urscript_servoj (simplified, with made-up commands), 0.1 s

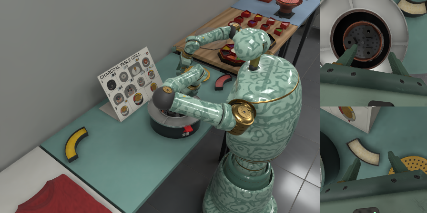R joints 105 54 -93 112 -124 86 6, 545 -220 114, 29 14 -95, 46 -89 0, 72. L joints 122 25 -99 132 -125 89 57, 409 37 155, 33 -15 -93, -42 -91 0, 81. Torso joints 233. Base. Camera 18 1128 1130, 32 -67 -67, -90 -44 0
right: servoj([1.8308, 0.9433, -1.6183, 1.9476, -2.1682, 1.5072, 0.1134])
right: rq_move(88)
left: servoj([2.1265, 0.4450, -1.7325, 2.2997, -2.1900, 1.5590, 1.0001])
left: rq_move(68)
set_torso([0.233])
set_base([0.000, 0.000, 0.0000])

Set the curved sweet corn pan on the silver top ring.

right: servoj([1.8170, 0.9227, -1.6291, 1.9144, -2.1062, 1.4828, -0.0595])
right: rq_move(83)
left: servoj([2.1505, 0.6035, -1.7723, 2.3225, -2.1931, 1.5679, 0.9574])
set_torso([0.234])
set_base([0.000, 0.000, 0.0003])
